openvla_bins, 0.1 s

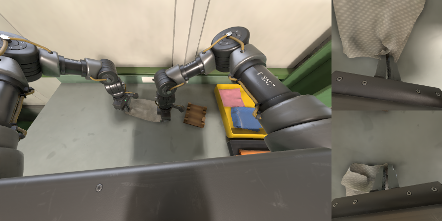R -1 49 667, 0 53 85, 4 85 -53, 8. L -244 -9 703, 0 53 85, -24 82 -51, 6. Base. Head -5 58. Camera 605, 0 -53 -85

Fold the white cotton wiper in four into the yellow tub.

128 128 128 128 128 128 11 129 128 128 128 128 128 7 128 128 128 128 128
